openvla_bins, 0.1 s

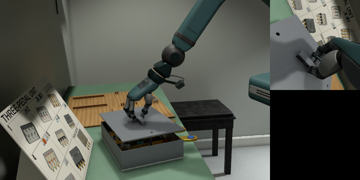R 11 89 1035, -6 88 47, -94 11 -32, 12, tips 15 33 124, 24 59 125, 7 60 125. Base. Camera 1261, -4 -96 -27

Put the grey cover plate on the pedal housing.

128 130 128 127 129 128 0 128 128 128 128 128 128 128 128 128 128 128 128
